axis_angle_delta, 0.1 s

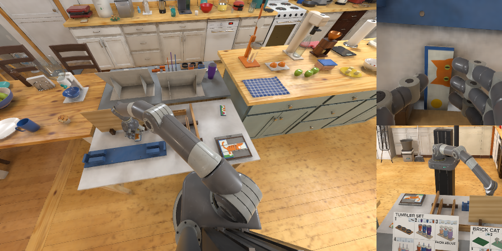R 503 584 44, -1 0 -100, -21 98 0, 33, tips 0 -29 176, 30 27 178, 0 27 178, -30 27 178. Base. Camera 12 160 899, 56 2 -83, 3 -100 0

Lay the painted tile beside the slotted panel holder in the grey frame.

position: 0.1 0.1 -1.1; rotation: 0.81 -0.58 0.04 0.3; gripper: 3.4; thumb: 0.0 -0.1 0.0; index: 0.0 0.1 0.0; middle: 0.0 0.1 0.0; ring: 0.0 0.1 0.0
base: 0.0 0.0 0.0
